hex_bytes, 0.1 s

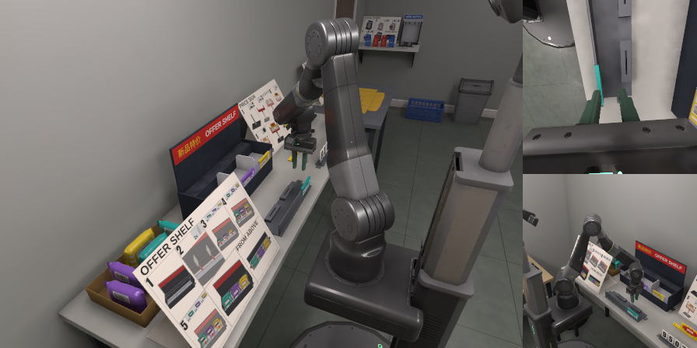R 121 652 1067, -1 100 0, -90 -1 43, 26. Base. Camera 784, -2 54 84, 100 4 0

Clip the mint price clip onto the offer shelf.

7CC7A4874800800800C39800800800
